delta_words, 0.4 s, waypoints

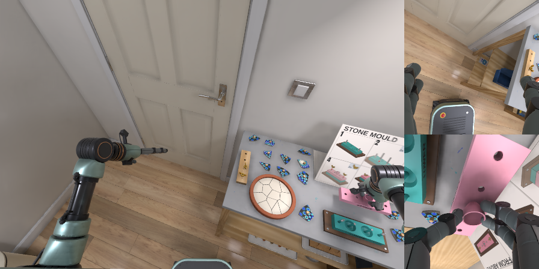R 682 750 257, 39 92 1, -3 0 100, 20, tips 0 -18 145, 12 19 146, -12 19 147. L -217 620 386, 35 83 44, 92 -39 1, 126, tips 0 75 145, 12 -74 147, -12 -74 147. Base. Camera 856, 0 78 62, 100 0 0

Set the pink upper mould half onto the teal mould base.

R left 32 up 37 near 66 cw 1 close 15t500525488i500481492m500478491 L near 1 tipaway 0 B500500500
